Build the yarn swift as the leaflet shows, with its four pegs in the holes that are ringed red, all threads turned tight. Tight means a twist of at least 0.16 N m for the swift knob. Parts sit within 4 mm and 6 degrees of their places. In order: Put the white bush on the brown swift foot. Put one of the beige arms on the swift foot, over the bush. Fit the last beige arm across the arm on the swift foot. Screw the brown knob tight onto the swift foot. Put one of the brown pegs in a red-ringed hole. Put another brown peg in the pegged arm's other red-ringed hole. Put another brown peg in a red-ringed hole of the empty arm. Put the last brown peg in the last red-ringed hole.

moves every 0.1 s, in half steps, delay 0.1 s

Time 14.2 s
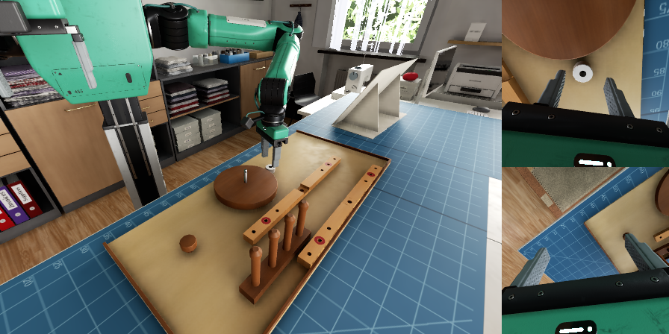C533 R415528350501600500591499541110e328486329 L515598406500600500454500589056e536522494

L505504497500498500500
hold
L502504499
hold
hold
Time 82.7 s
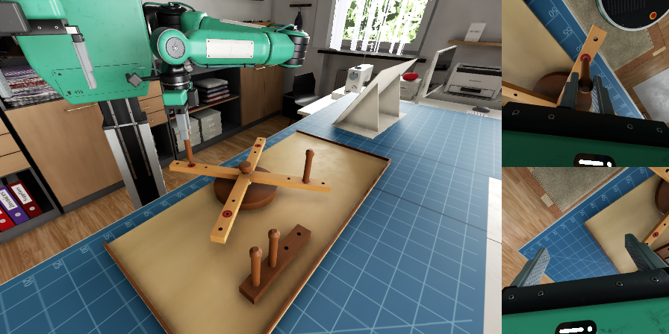C533 R415528350501600500591499541110e329486329 L455570392500600500496500600020e532524447

L504512499
L504510499
hold
hold
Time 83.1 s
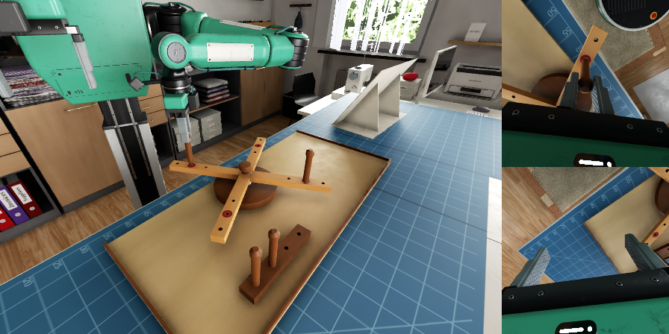C533 R415528351501600500591499541110e329486329 L455571392500600500496500600020e532525447

hold
L502510499
L502516499
L502518499
L503516497
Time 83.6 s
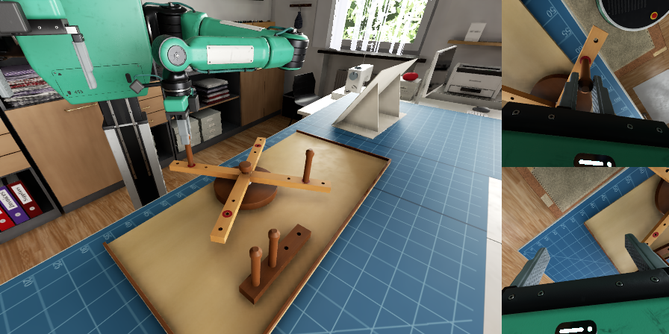C533 R415528350501600500591499541110e329486329 L455573392500600500496500600020e532526447

hold
hold
hold
L504504499500500500520
hold
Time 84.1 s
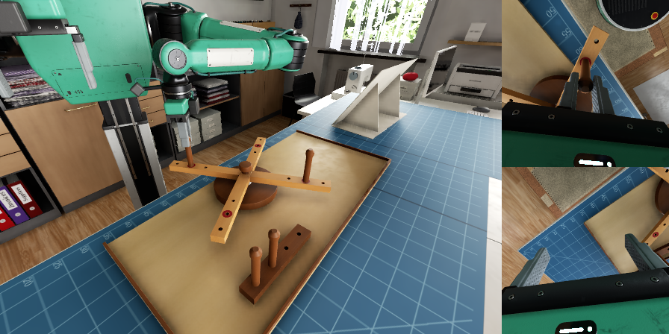C533 R415528350501600500591499541110e329486329 L455574392500600500496500600020e532527447

hold
hold
L502492499
L502474499e496476476
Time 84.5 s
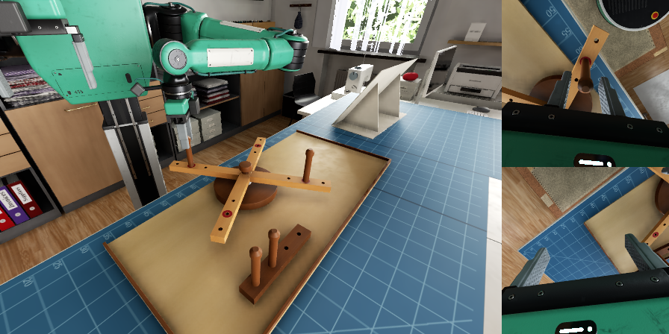C533 R415528351501600500591499541110e329486329 L455575392500600500496500600040e532527447

L502464499
L502464499
L507476489501500502506
L517492476
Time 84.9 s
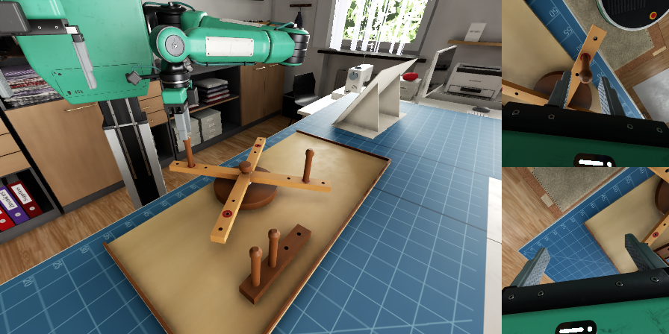C533 R415528351501600500591499541110e329486329 L455567392500600500496500600040e532523446

L529502454500500500500
L541506428
L549510414
L552512410
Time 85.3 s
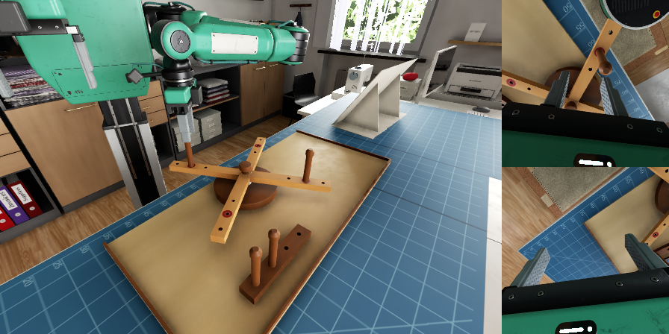C533 R415528351501600500591499541110e329486329 L460566383500600500496500600046e532522444

L552514409
L552514409e480488451
L552514409e477492448
L550512408e475494447
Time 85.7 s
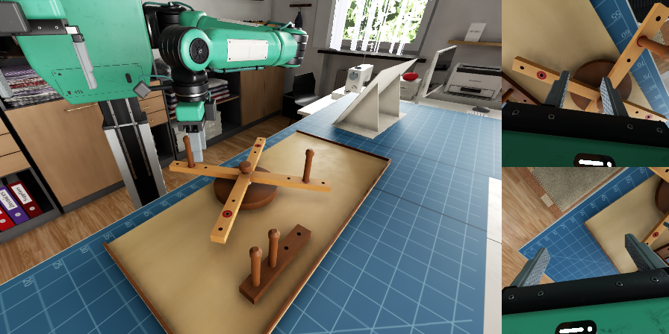C533 R415528350501600500591499541110e329486329 L471568363500600501496499600046e529522437

L550514408
L552514409
L553514407
L553514407
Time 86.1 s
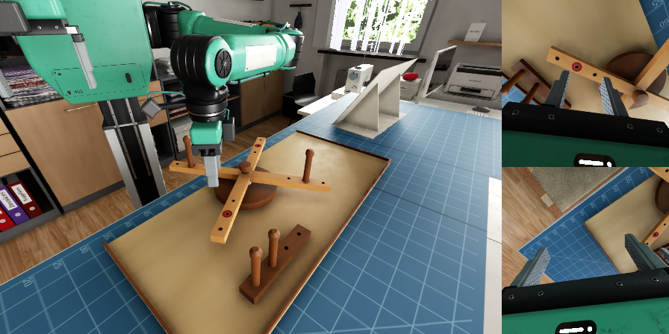C533 R415528350501600500591499541110e329486329 L482570343500600501496499600046e524522427

L552514409
L552514409
L552514409
L549514412
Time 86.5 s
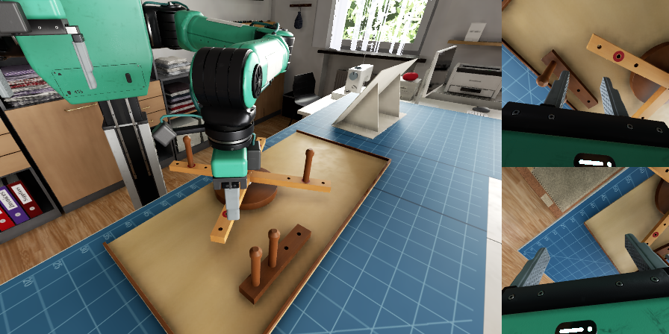C533 R415528350501600500591499541110e329486329 L493572324500600501496499600046e515522414

L538512430
L525508453
L515506475
hold
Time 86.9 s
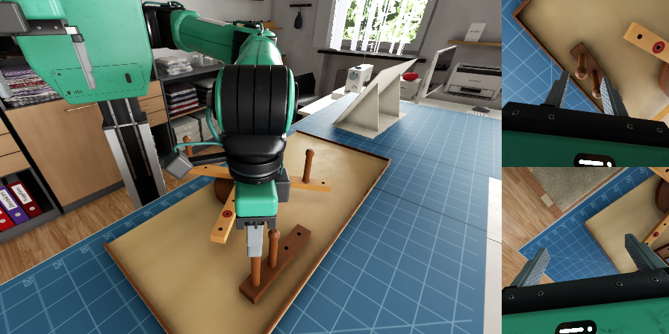C533 R415528350501600500591499541110e329486329 L501574309499600501496499600046e503521402

hold
hold
hold
hold
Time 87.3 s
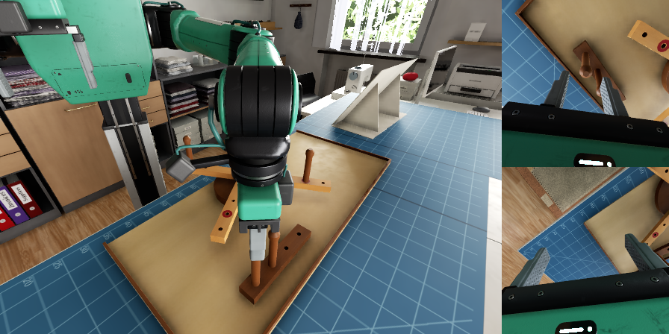C533 R415528351501600500591499541110e329486329 L501574309500600500496500600046e502521401

hold
hold
hold
L502514499
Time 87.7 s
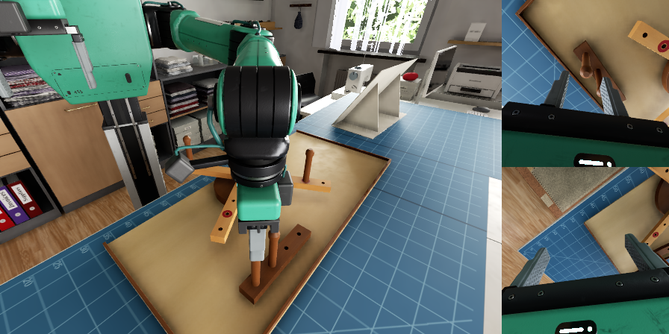C533 R415528350501600500591499541110e329486329 L501574308500600500496500600046e502521401

L502526499
L502544499
L502552499
L503544497
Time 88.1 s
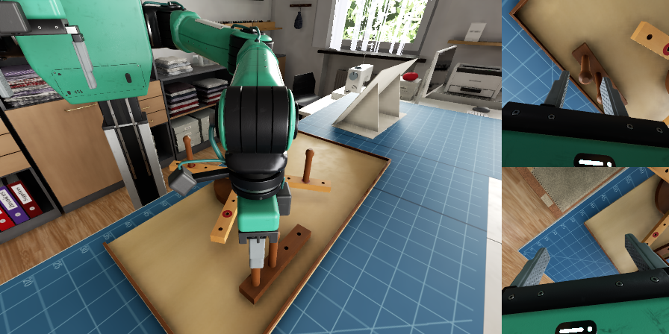C533 R415528351501600500591499541110e329486329 L501580309500600500496500600046e502523401

L503528497
L502514499
L502506499
hold
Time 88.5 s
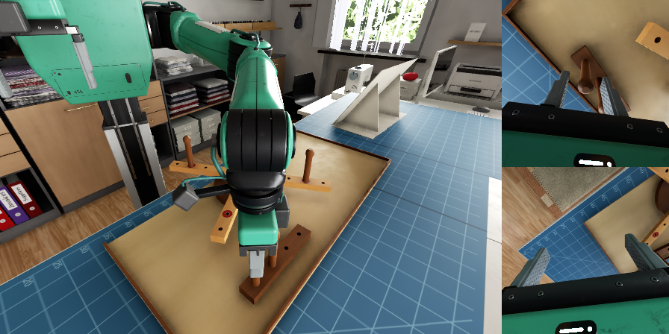C533 R415528350501600500591499541110e329486329 L501585309500600500496500600046e501526401

L503504497500500500471
hold
hold
hold
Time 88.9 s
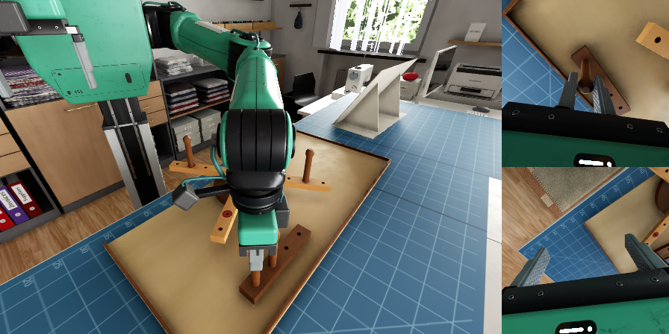C533 R415528350501600500591499541110e329486329 L501585309500600500496500600020e501526401

hold
hold
L505492497
L503478497
L502454499
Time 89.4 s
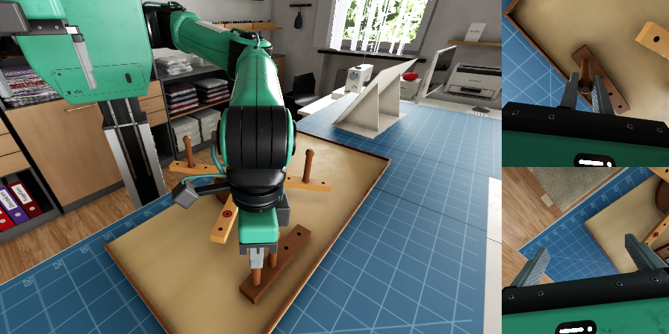C533 R415528350501600500591499541110e329486329 L501583309500600500496500600019e501525401

L501436504
L494436521
L484452541
L477476560
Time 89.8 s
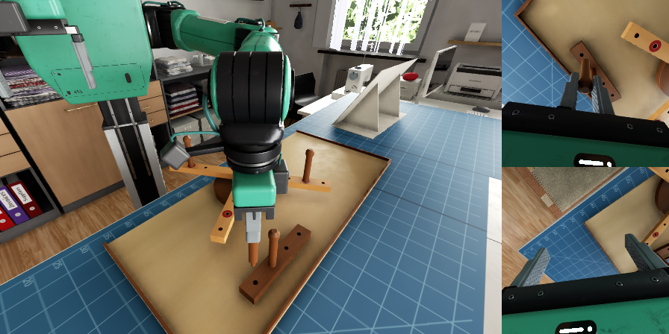C533 R415528350501600500591499541110e329486329 L499569312501600500496500600019e505520404

L469494574
L465506582
L466506580
L466506578
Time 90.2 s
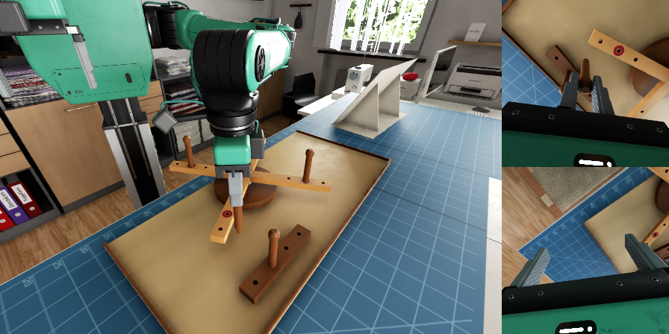C533 R415528351501600500591499541110e329486329 L492567328501600499496501600019e517520416

L470506571
L480506550
L491506526
L497506510
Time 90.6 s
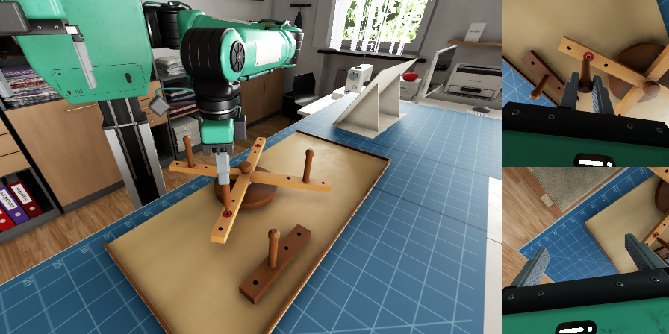C533 R415528351501600500591499541110e329486329 L486567342501600499496501600019e524521427

hold
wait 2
L502504499
hold
L503506497501500502496
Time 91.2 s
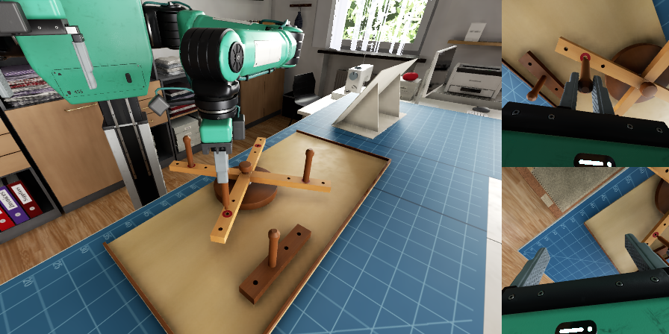C533 R415528351501600500591499541110e329486329 L486567343500600500496500600019e524521428

L505510497500500500509
L505514497500500500500
L503518497
L502518499
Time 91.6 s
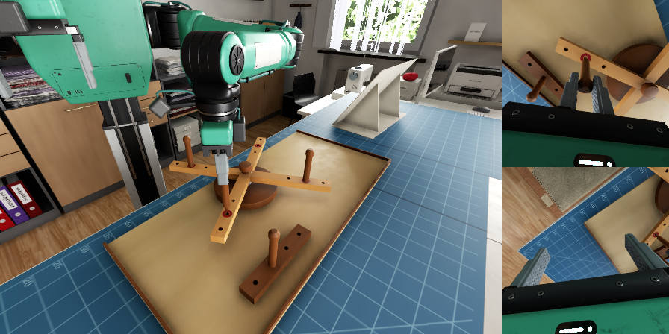C533 R415528350501600500591499541110e329486329 L486568342500600500496500600020e524522428

L502516499
L502512499
L502510499
L502508499
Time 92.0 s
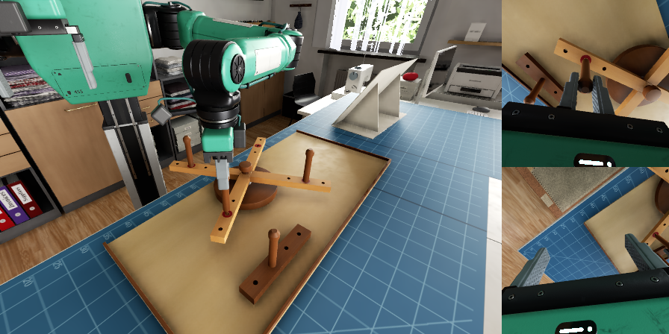C533 R415528351501600500591499541110e329486329 L486571342500600500496500600020e524523428

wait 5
L504504499
hold
hold
hold
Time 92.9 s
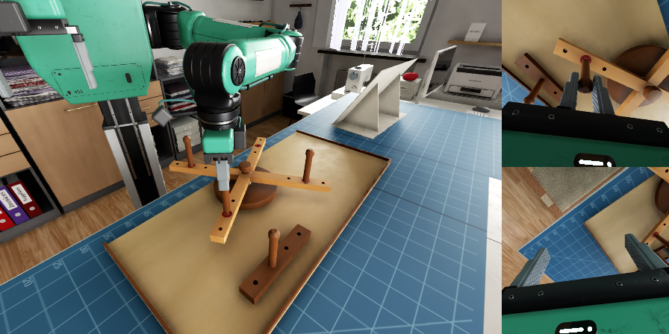C533 R415528350501600500591499541110e329486329 L486572342500600500496500600020e524523428

L502510499
L502516499
L502518499
L502516499
hold
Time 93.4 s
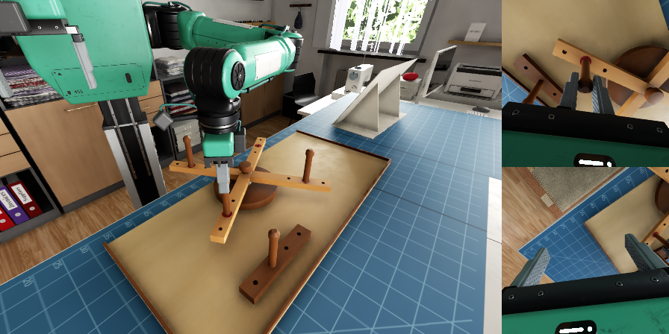C533 R415528350501600500591499541110e329486329 L486574342500600500496500600020e524524428

hold
hold
L504504499500500500520
hold
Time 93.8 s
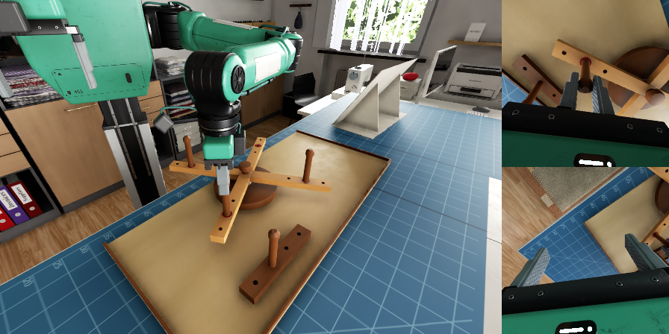C533 R415528351501600500591499541110e329486329 L486574342500600500496500600020e524524428

hold
hold
L502494499
L502476499
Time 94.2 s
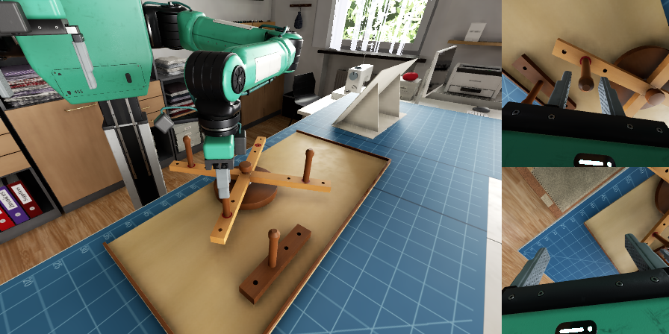C533 R415528350501600500591499541110e329486329 L486574342500600500496500600040e524524428

L503464497
L503462497
L508472492500500500506
L519490483
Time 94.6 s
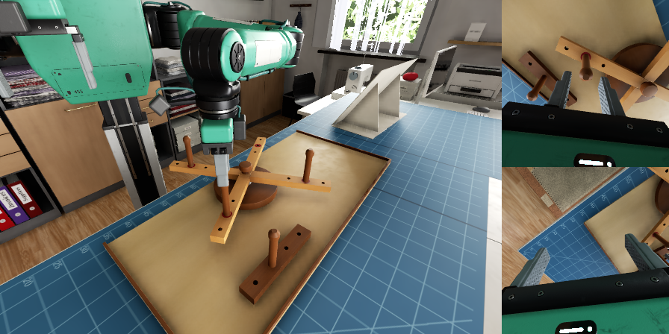C533 R415528351501600500591499541110e329486329 L486566342500600500496500600040e524521428

L534502466
L550506447
L559512437
L564524435
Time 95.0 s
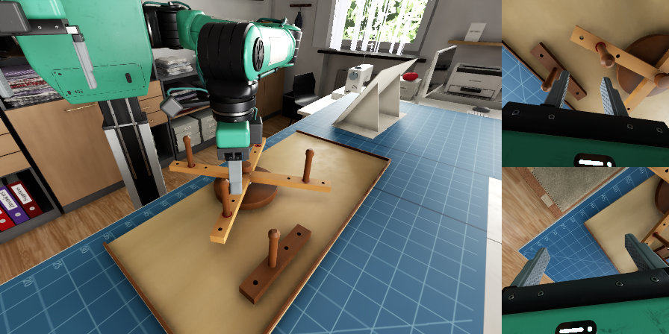C533 R415528350501600500591499541110e329486329 L496566332500600500496500600046e521520422

L563532436
L560536440
L549534451
L532526467
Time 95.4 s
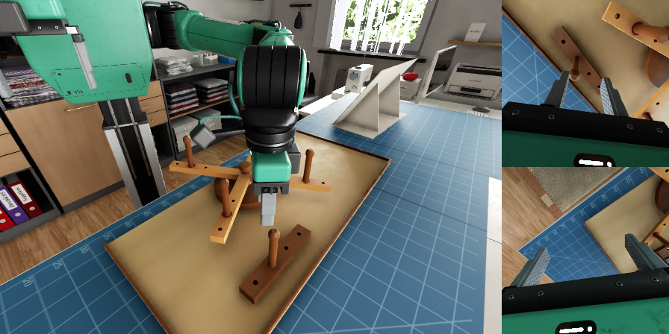C533 R415528350501600500591499541110e329486329 L507571321500600500496500600046e515521414

L519516484
hold
L505504497
hold
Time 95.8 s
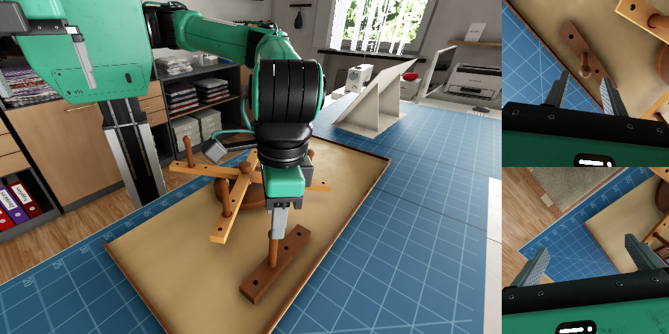C533 R415528351501600500591499541110e329486329 L509574318500600500496500600046e512521411

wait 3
L503506497
hold
hold
L505504497
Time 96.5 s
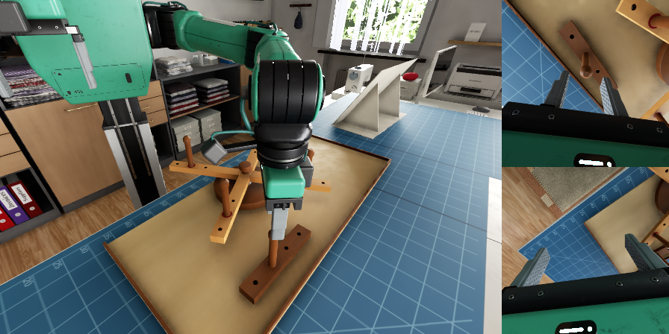C533 R415528351501600500591499541110e329486329 L509574318500600500496500600046e512522410

hold
hold
L502514499
L502526501
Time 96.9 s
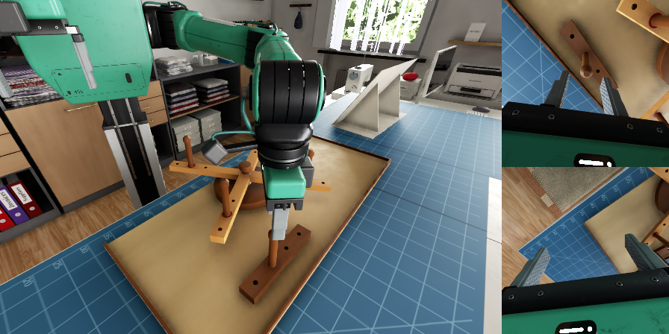C533 R415528350501600500591499541110e329486329 L510574318500600500496500600046e511521410

L502542501
L502552499
L503544497
L503526497
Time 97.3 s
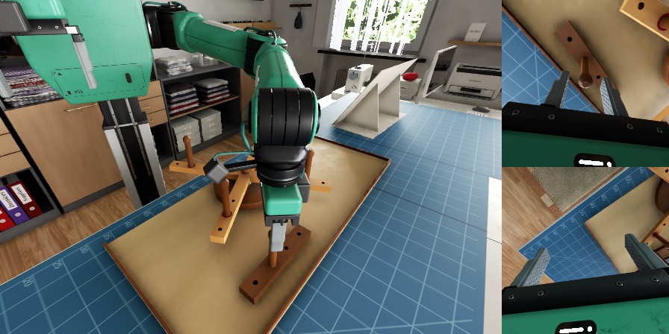C533 R415528351501600500591499541110e329486329 L509583318500600500496500600046e511525410

L502514499
hold
hold
L503504497500500500471
